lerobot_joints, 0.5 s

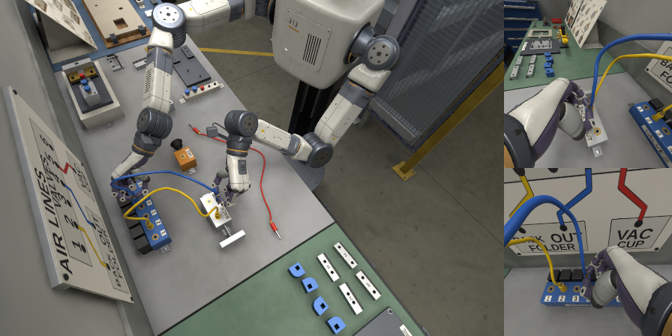R joints 91 18 -108 62 -128 39 -62, 804 -61 105, 36 54 -76, 83 -55 0, 3, tips 18 34 107, 19 57 109, 6 46 63, -10 42 56, -22 42 51. L joints 36 -1 -29 100 -28 -102 102, 649 112 110, 61 -20 -76, -30 -95 0, 2, tips 18 -34 107, 19 -57 109, 7 -45 63, -10 -42 56, -22 -41 51. Torso joints 670. Base. Camera 854 380 842, -41 -31 -86, -65 76 4
{"right_j1.pos": 91.4, "right_j2.pos": 18.3, "right_j3.pos": -107.7, "right_j4.pos": 62.3, "right_j5.pos": -128.0, "right_j6.pos": 39.0, "right_j7.pos": -61.7, "right_grip.pos": 3, "right_thumb_x.pos": 18.0, "right_thumb_y.pos": 33.8, "right_thumb_z.pos": 106.9, "right_index_x.pos": 18.5, "right_index_y.pos": 57.4, "right_index_z.pos": 108.9, "right_middle_x.pos": 6.4, "right_middle_y.pos": 45.6, "right_middle_z.pos": 62.5, "right_ring_x.pos": -10.1, "right_ring_y.pos": 42.4, "right_ring_z.pos": 56.0, "right_little_x.pos": -21.9, "right_little_y.pos": 41.5, "right_little_z.pos": 50.5, "left_j1.pos": 36.1, "left_j2.pos": -0.9, "left_j3.pos": -29.3, "left_j4.pos": 99.9, "left_j5.pos": -28.1, "left_j6.pos": -101.6, "left_j7.pos": 101.7, "left_grip.pos": 3, "left_thumb_x.pos": 17.8, "left_thumb_y.pos": -33.7, "left_thumb_z.pos": 107.0, "left_index_x.pos": 18.7, "left_index_y.pos": -57.4, "left_index_z.pos": 109.2, "left_middle_x.pos": 6.5, "left_middle_y.pos": -44.9, "left_middle_z.pos": 62.6, "left_ring_x.pos": -10.0, "left_ring_y.pos": -42.3, "left_ring_z.pos": 56.1, "left_little_x.pos": -21.6, "left_little_y.pos": -41.5, "left_little_z.pos": 50.9, "t1.pos": 669.9, "forward.pos": 0.0, "left.pos": 0.0, "turn_left.pos": 0.0}

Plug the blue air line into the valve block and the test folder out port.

{"right_j1.pos": 91.0, "right_j2.pos": 17.5, "right_j3.pos": -108.6, "right_j4.pos": 61.7, "right_j5.pos": -128.9, "right_j6.pos": 40.0, "right_j7.pos": -62.2, "right_grip.pos": 0, "right_thumb_x.pos": 20.9, "right_thumb_y.pos": 56.3, "right_thumb_z.pos": 91.3, "right_index_x.pos": 23.4, "right_index_y.pos": 35.5, "right_index_z.pos": 92.0, "right_middle_x.pos": 6.5, "right_middle_y.pos": 45.2, "right_middle_z.pos": 62.9, "right_ring_x.pos": -10.2, "right_ring_y.pos": 42.6, "right_ring_z.pos": 55.9, "right_little_x.pos": -21.4, "right_little_y.pos": 41.1, "right_little_z.pos": 50.8, "left_j1.pos": 36.1, "left_j2.pos": -0.8, "left_j3.pos": -29.3, "left_j4.pos": 100.0, "left_j5.pos": -28.1, "left_j6.pos": -101.7, "left_j7.pos": 101.7, "left_grip.pos": 0, "left_thumb_x.pos": 20.5, "left_thumb_y.pos": -56.6, "left_thumb_z.pos": 92.1, "left_index_x.pos": 23.7, "left_index_y.pos": -34.4, "left_index_z.pos": 90.2, "left_middle_x.pos": 6.5, "left_middle_y.pos": -44.9, "left_middle_z.pos": 62.5, "left_ring_x.pos": -10.0, "left_ring_y.pos": -43.3, "left_ring_z.pos": 56.1, "left_little_x.pos": -21.1, "left_little_y.pos": -41.1, "left_little_z.pos": 51.3, "t1.pos": 670.0, "forward.pos": 0.0, "left.pos": 0.1, "turn_left.pos": 0.0}
